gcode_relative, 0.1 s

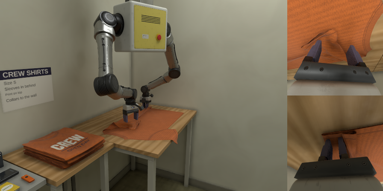R 342 -359 797, 0 0 -100, -94 -35 0, 20. L 22 70 861, 0 0 -100, 9 100 0, 72. Base. Camera -979 863 1302, 72 -66 -21, -67 -74 1

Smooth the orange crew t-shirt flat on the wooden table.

T1 G91 G1 X0.0 Y0.0 Z0.0 A0.0 B0.0 C0.0 S20.0
T2 G91 G1 X-2.7 Y-2.4 Z-7.5 A0.0 B-0.1 C-1.4 S71.6
